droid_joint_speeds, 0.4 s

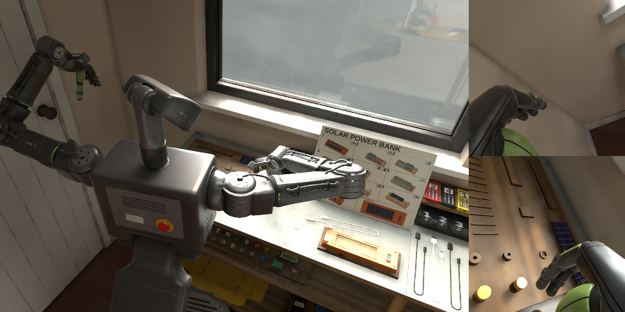R joints 89 67 -111 117 60 -36 30, 449 -222 66, 1 1 -100, 83 56 2, 22, tips 15 28 125, 23 66 125, 6 66 125, -10 40 66, -21 39 60. L joints 113 83 -70 102 90 -96 18, 402 446 394, 0 0 -100, -100 0 0, 96, tips 15 12 123, 21 -106 124, 4 -106 125, -13 -107 122, -28 -104 102. Torso joints 390. Base. Camera -596 -346 1006, 77 17 -62, 24 -97 3

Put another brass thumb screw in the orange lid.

[-0.02, -0.08, -0.03, -0.09, 0.12, 0.09, -0.19, 0.77, 0.000, 0.000, 0.000, 0.000, 0.000, 0.000, 0.000, 0.000, 0.000, 0.000, 0.000, 0.000, 0.000, 0.000, 0.000, 0.00, 0.00, 0.00, 0.00, 0.00, 0.00, 0.00, 0.00, 0.000, 0.000, 0.000, 0.000, 0.000, 0.000, 0.000, 0.000, 0.000, 0.000, 0.000, 0.000, 0.000, 0.000, 0.000, 0.000, 0.000, 0.000, 0.000]
